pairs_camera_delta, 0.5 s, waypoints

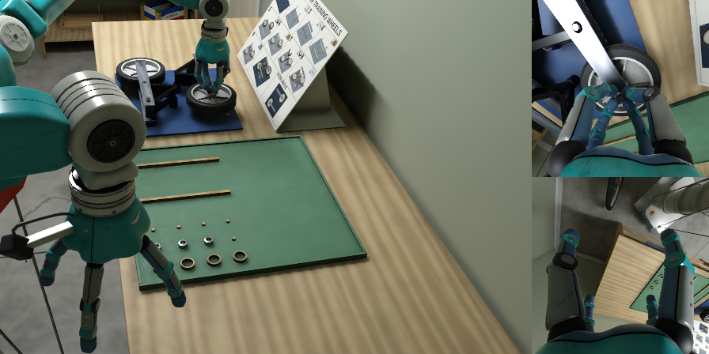R -166 120 647, -9 79 61, 12 -60 79, 126, tips 0 -73 123, 72 0 123, 0 72 123, -72 0 123. L -135 -230 1490, -9 79 61, 85 -26 46, 12, tips 0 13 123, 14 0 123, 0 -13 123, -14 0 123. Base. Camera 1677, 9 -79 -61

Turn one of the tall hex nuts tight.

R: position x=+0 y=+0 z=+0 | L: position x=+0 y=+0 z=-1 rotation rx=-5.4 ry=+48.6 rz=+37.7 grip=-12 thumb thumb_x=+0 thumb_y=-9 thumb_z=-5 index index_x=-15 index_y=+0 index_z=-8 middle middle_x=+0 middle_y=+16 middle_z=-10 ring ring_x=+16 ring_y=+0 ring_z=-9 | base forward=+0 left=+0 turn_left=+0.0
